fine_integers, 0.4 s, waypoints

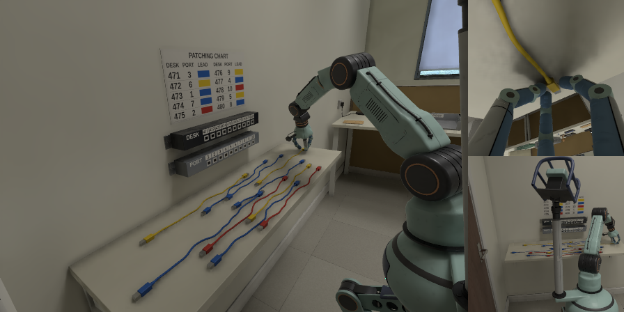R 462 -441 20, 0 -42 -91, 50 -79 36, 16, tips 0 -9 147, 26 15 147, -7 4 147. Base. Camera 43 728 413, 57 -75 -33, -80 -59 -6
46172,-44076,2021,26266,7054,-1516,1573,0,-861,14651,2637,1527,14663,-736,426,14673,0,0,0

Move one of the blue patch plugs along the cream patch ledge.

46159,-42816,5580,26253,6960,-1571,1443,0,-734,14665,2590,1494,14600,-646,335,14674,-45,28,-6
